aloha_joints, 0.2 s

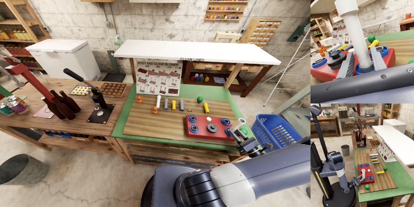R joints 71 66 90 82 99 -157, 396 -293 104, 86 50 9, 50 -87 0, 38. Torso joints 518. Base. Camera 21 161 703, 68 8 -73, 11 -99 0
[1.231, 1.160, 1.573, 1.439, 1.723, -2.734, 0.34, 0.518, 0.000, 0.000, 0.000]

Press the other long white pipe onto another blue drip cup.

[1.291, 1.136, 1.501, 1.348, 1.733, -2.740, 0.40, 0.518, 0.000, 0.000, 0.000]
